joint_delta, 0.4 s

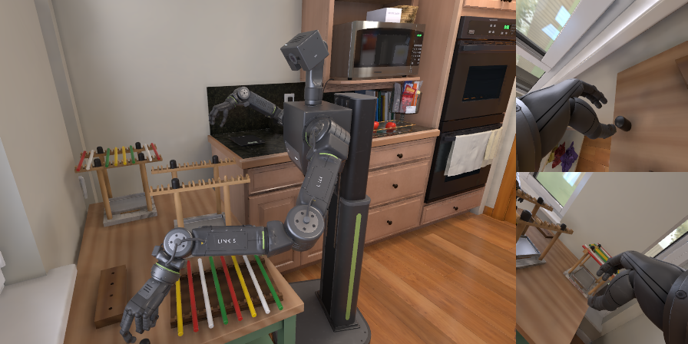R joints 131 113 -103 124 107 -61 -16, 392 -389 350, 34 19 -92, 81 44 39, 38, tips 12 13 105, 20 64 106, 5 65 106, -8 34 56, -18 33 50. L joints 35 47 -28 72 16 -65 58, 607 503 69, 11 11 -99, -70 -70 -15, 39, tips 12 -14 105, 20 -65 106, 6 -65 105, -8 -34 55, -18 -33 50. Torso joints 698. Base. Camera 423 1023 614, -15 -93 -35, -99 17 -2

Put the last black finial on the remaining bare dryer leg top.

R500500500500500500500499t500500500i500500500m500500500r500500500l500500500 L490478494459478541512501t500500500i500500500r500500499l500500500 B500500500
